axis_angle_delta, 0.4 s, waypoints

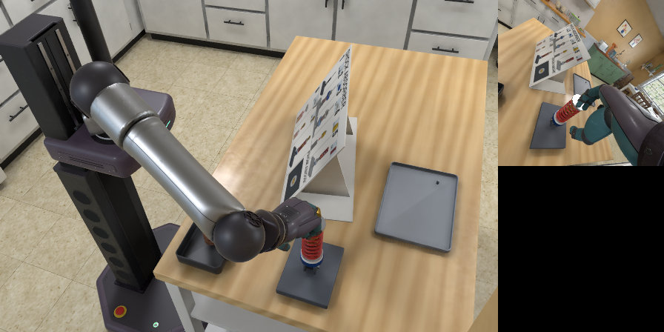R 612 -194 215, 8 19 -98, 33 92 21, 41, tips 15 18 124, 24 73 125, 6 75 125, -10 40 66, -21 39 60. Base. Camera 761 -676 930, -30 63 -71, 93 36 -7

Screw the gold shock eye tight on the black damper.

position: 0.4 4.1 0.8; rotation: 0.21 0.20 0.96 0.8; gripper: 4.2; thumb: 0.0 0.0 0.0; index: 0.0 0.2 0.0; middle: 0.0 0.1 0.0; ring: 0.0 0.0 -0.1; little: -0.1 0.0 -0.1
base: 0.0 0.0 0.0
